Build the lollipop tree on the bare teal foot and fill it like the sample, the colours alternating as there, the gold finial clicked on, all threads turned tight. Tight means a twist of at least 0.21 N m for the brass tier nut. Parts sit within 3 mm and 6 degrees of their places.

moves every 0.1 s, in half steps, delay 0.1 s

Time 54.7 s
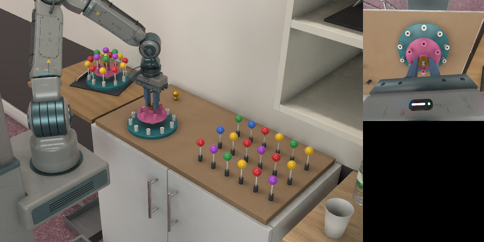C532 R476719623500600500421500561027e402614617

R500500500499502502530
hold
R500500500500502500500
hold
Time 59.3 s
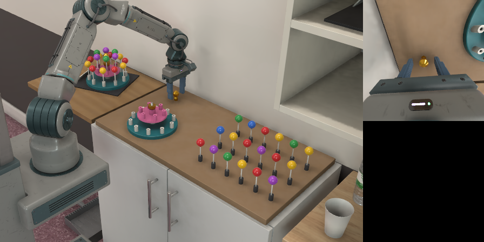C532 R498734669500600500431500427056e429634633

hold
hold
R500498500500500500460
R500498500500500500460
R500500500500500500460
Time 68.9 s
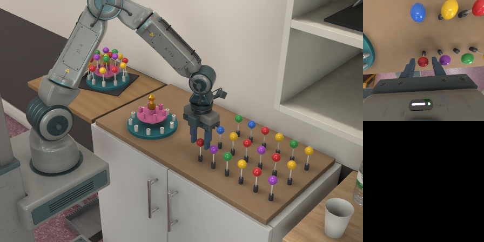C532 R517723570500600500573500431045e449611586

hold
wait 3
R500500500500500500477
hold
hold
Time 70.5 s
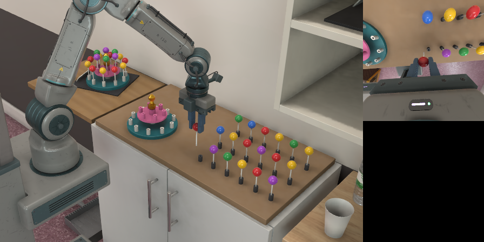C532 R512709575500600500572500431026e437605583

R421458581502500501500
R422460580
R422458580
R423458582501500503500
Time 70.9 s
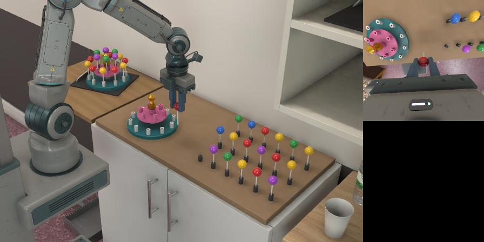C532 R495699593500600501573500431026e418598573

R423458582
R423458582
R421458581502500501500
R421460581
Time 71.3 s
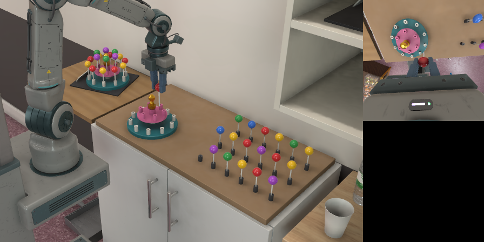C532 R481692608500600501573501431026e412596567

R424468580504500502500
R427488579
R435520570
R452562551
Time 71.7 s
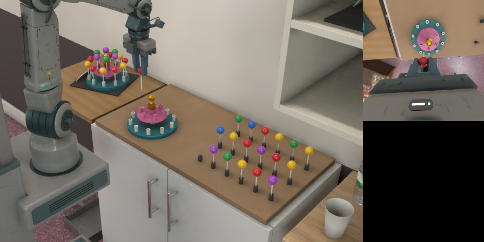C532 R464686626500600502573502431026e409596565

R472590529
R488594512502500501500
R497578503
R500556500
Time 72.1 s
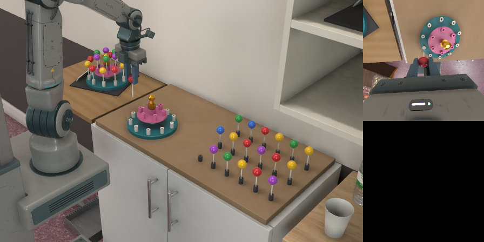C532 R459701631499600502573502431026e411597572

R501534498
R500516500
hold
hold
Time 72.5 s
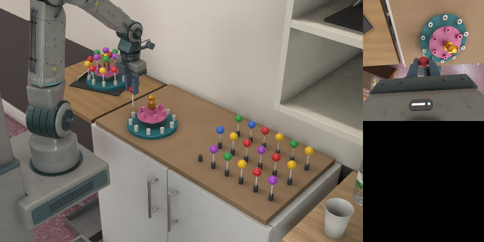C532 R459709631499600503572502431026e412598577

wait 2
R501506498
R499514497
R499522497
R499524497
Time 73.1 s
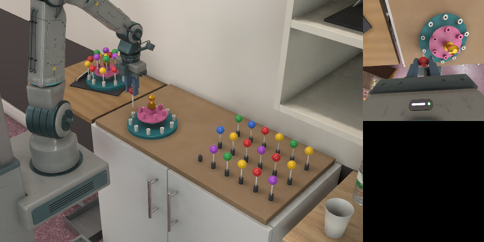C532 R459710631499600503573502431026e413598577

R500524500
R500522500
R500524500
R501528498e502506525
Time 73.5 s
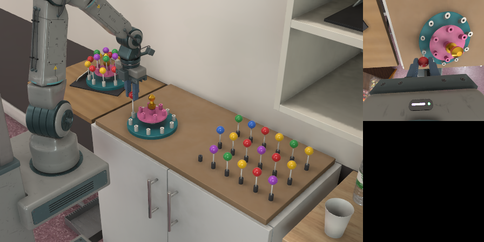C532 R459715631499600503573502431026e414598580

R500524500
R499516502
R500508500
hold
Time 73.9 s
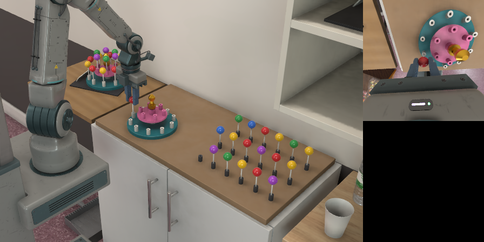C532 R458720631499600503573502431026e414599585

hold
R500502500498500499510
hold
hold
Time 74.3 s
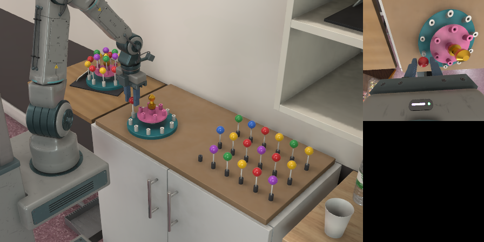C532 R458720631499600502573502431036e414599585

hold
R501488498
R500470500
R505446498
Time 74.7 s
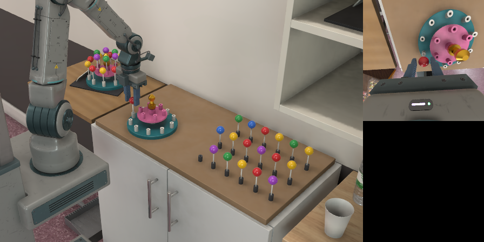C532 R459719631499600502573502431036e414599585

R514424493
R533420479
R560436463
R583464449
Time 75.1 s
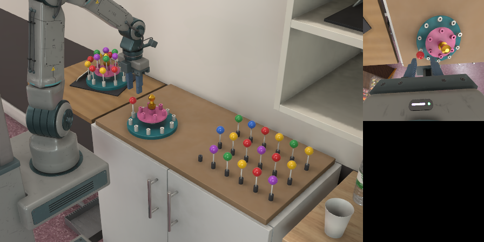C532 R465703627500600502573502431036e412597574

R594490443
R597506442
R598514440498500499500
R600514441
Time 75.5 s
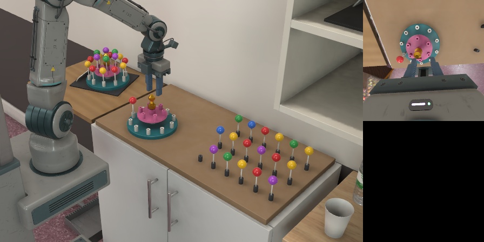C532 R481702617499600502573502431036e416598577

R598514440498500499500
R598514440
R597514442
R598512440
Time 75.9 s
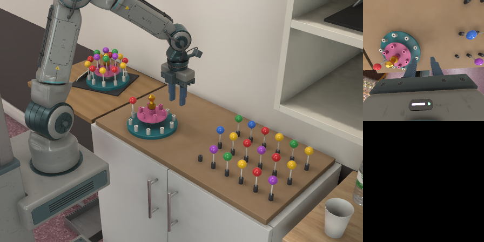C532 R501705605499600501573502431036e427602584

R598512440499500497500
R598514440e573536523
R597514442
R597516442498500499500
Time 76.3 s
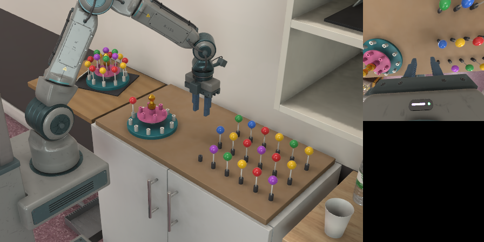C532 R523708592499600501573501431036e445610590

R595518441
R588524447
R575532456
R550540469
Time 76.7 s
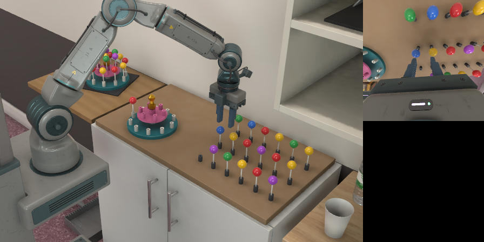C532 R539712582499600500573501431036e457617589

R524546484
R507544494
R500538500
R500524500
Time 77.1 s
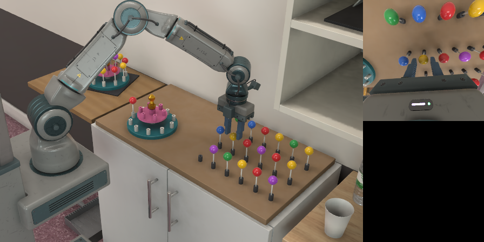C532 R544721579499600500573500431036e465624588

hold
R500502500
hold
hold
R500500500500500500485
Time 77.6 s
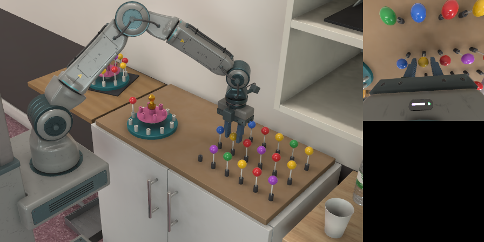C532 R544723579500600500573500431036e466625589

hold
hold
hold
R499490502
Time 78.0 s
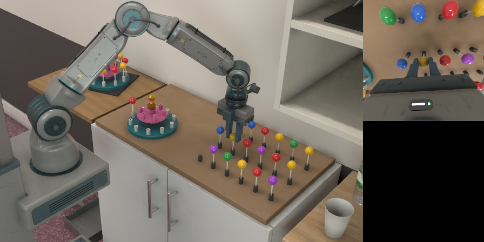C532 R544723579500600500573500431026e466625589

R499474502
R499448502
R498426499
R493408506e467472497
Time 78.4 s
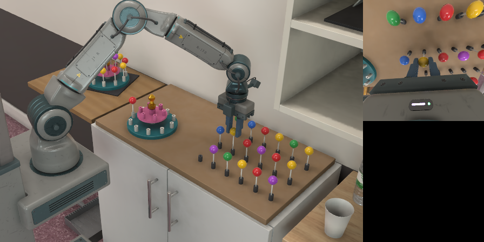C532 R544716579500600500573500431026e465623588

R481400514e459468500
R462408532
R441428546
R424458561501500503500
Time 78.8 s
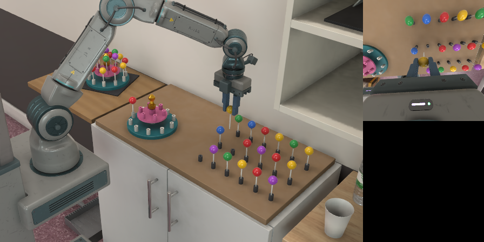C532 R537696584500600500573500431026e453614588

R413482569
R410500572
R410504572
R410506572
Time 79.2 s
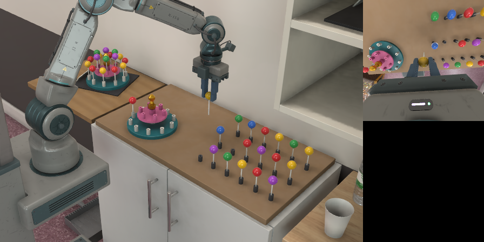C532 R520694598499600501573501431026e438606588

R413506571502500501500
R411506570
R411504570501500503500
R410504572
